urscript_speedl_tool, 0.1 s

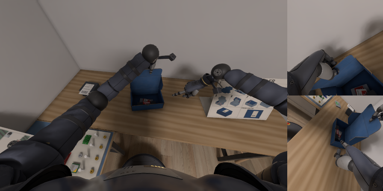R 296 498 366, 20 98 -6, -94 21 28, 0, tips 30 83 86, 27 147 93, 5 40 64, -9 38 59, -21 38 55. L 45 395 505, -1 100 9, -3 9 -100, 0, tips 15 -38 124, 21 -52 126, 4 -51 125, -13 -48 121, -27 -49 109. Base. Head -1 52. Camera 664, 0 79 61, 100 0 0

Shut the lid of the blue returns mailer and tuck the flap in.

speedl(in_tool([0.060, -0.048, 0.011, 0.00, 0.00, 0.00]), a=5) # right
rq_move(255) # right
set_thumb([0.000, 0.000, 0.000]) # right
set_index([0.000, 0.000, 0.000]) # right
set_middle([0.000, 0.000, 0.000]) # right
set_ring([0.000, 0.000, 0.000]) # right
set_little([0.000, 0.000, 0.000]) # right
speedl(in_tool([0.029, 0.065, -0.004, -0.06, 0.01, 0.08]), a=5) # left
rq_move(255) # left
set_thumb([0.000, 0.000, 0.000]) # left
set_index([0.000, 0.000, 0.000]) # left
set_middle([0.000, 0.000, 0.000]) # left
set_ring([0.000, 0.000, 0.000]) # left
set_little([0.000, 0.000, 0.000]) # left
set_base([0.067, 0.000, 0.07])
set_head([0.00, 0.00])
